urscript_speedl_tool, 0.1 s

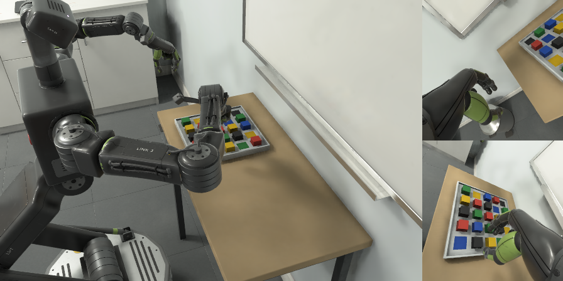R -18 792 1084, -1 100 0, 16 0 99, 35, tips 15 22 124, 24 72 126, 7 72 126, -10 40 63, -22 40 58. L -198 757 1458, 0 100 0, -95 0 -31, 37, tips 15 -21 124, 23 -73 125, 6 -73 125, -10 -41 66, -21 -39 59. Base. Camera 1669, -2 61 79, 100 3 0

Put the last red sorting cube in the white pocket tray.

speedl(in_tool([-0.097, -0.175, -0.059, -0.03, 0.00, 0.63]), a=5) # right
rq_move(162) # right
set_thumb([0.000, 0.000, 0.000]) # right
set_index([0.000, 0.000, 0.000]) # right
set_middle([0.000, 0.000, 0.000]) # right
set_ring([0.000, 0.003, 0.009]) # right
set_little([0.000, 0.000, 0.000]) # right
speedl(in_tool([0.000, 0.000, 0.000, 0.00, 0.00, 0.00]), a=5) # left
rq_move(157) # left
set_thumb([0.000, 0.000, 0.000]) # left
set_index([0.000, 0.000, 0.000]) # left
set_middle([0.000, 0.000, 0.000]) # left
set_ring([0.000, 0.000, 0.000]) # left
set_little([0.000, 0.000, 0.000]) # left
set_base([0.000, 0.000, 0.00])
